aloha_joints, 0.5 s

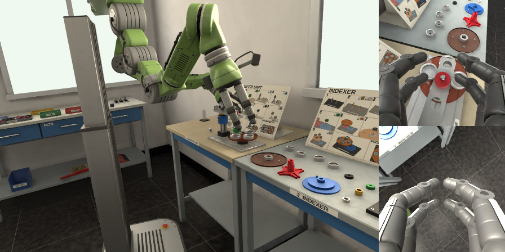R joints 70 25 19 85 135 144 169, 316 -696 299, 29 -22 -93, -36 -93 10, 4, tips 18 -10 147, 18 10 147, -18 10 147, -18 -10 147. L joints -12 -18 64 43 67 -67 46, 570 -67 182, 39 -72 -57, -87 -50 3, 43, tips 19 29 147, 18 -29 147, -18 -29 146, -18 29 147. Torso joints 831. Base. Camera 63 -1243 455, 20 94 -26, 97 -23 -8
[-0.206, -0.316, 1.125, 0.746, 1.162, -1.173, 0.796, 0.34, 0.019, 0.029, 0.147, 0.018, -0.029, 0.147, -0.018, -0.029, 0.146, -0.018, 0.029, 0.147, 1.221, 0.430, 0.339, 1.492, 2.355, 2.521, 2.957, 0.03, 0.018, -0.010, 0.147, 0.018, 0.010, 0.147, -0.018, 0.010, 0.147, -0.018, -0.010, 0.147, 0.831, 0.000, 0.000, 0.000]

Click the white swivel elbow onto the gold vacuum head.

[-0.058, -0.313, 1.307, 0.715, 1.299, -1.669, 0.891, 0.16, 0.019, 0.018, 0.144, 0.018, -0.014, 0.143, -0.018, -0.014, 0.143, -0.018, 0.014, 0.143, 1.220, 0.430, 0.340, 1.492, 2.354, 2.521, 2.958, 0.03, 0.018, -0.010, 0.146, 0.018, 0.010, 0.146, -0.018, 0.010, 0.146, -0.018, -0.010, 0.147, 0.831, 0.000, 0.000, 0.000]
